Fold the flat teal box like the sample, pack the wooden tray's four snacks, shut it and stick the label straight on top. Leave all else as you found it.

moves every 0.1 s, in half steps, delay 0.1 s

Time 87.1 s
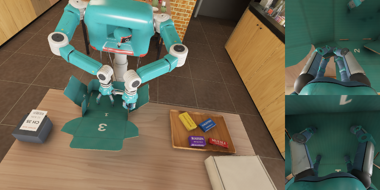C549 R466693399500600498566499425106t500441623i562500623m500560623r442500623e402622430 L501678377500600498433501574001t500506624i506500623m500491622r492500623e560612418

Ri496500502r497500501 L499522540
Ri495500502 L499528536
L498532532
Rt500499500i494500501r496500500 L500536530t500474481m500531475r531500474
Rm500499500 L500536524
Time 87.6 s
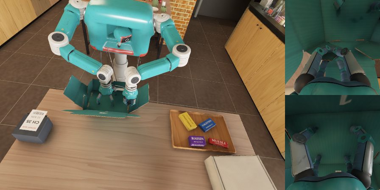C549 R466693399500600498566499425107t500441623i562500623m500561624r442500624e402622430 L501680385500600498433502574001t500506624i506500622m500491622r492500623e564613419

Rt500501500i496500501m500501500r499500500 L500534518
Rt500505501i492500502m500494501r507500501 L500532512
Rt500508501i488500502m500490501r512500501 L500530508
Ri489500502r511500501 L502526504
L502522502
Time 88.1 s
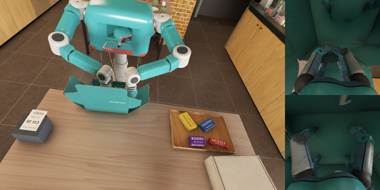C549 R466693399500600499566499425105t500442623i561500623m500560624r441500623e402622430 L501685390500600498433501575001t500506624i506500622m500491622r492500623e566615420

Rt500505500i491500501m500493501r509500501
Rt500503500i493500501m500495501r507500501
Rt500501500i494500501m500496501r505500501
Ri496500501m500498501r503500501
Rt500499500i497500500m500499500r502500500 L500516498
Rr501500500 L500518500
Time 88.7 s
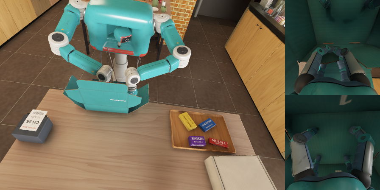C549 R466693399501600498566499425102t500444623i560500623m500559624r442500623e402622430 L501685390500600498434501575001t500506624i506500622m500491622r492500623e566616420

Rt500498500i498500500 L502522502
L502522504
Rr500500501 L502522504
Rm500500501
hold
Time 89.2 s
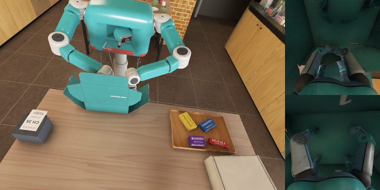C549 R466693399500600499566499425102t500444623i560500623m500559623r442500623e403622430 L501687391500600498434501575001t500506624i506500622m500491622r492500623e566617420

L500512498
hold
hold
R492468502502498502500t500498500 L502514498
R488414506502496502500t500497500i499500501m500501500r499500500 L502516500
R482382508500496498500t500491501i507500501m500507500r492500500e464432495 L502516500
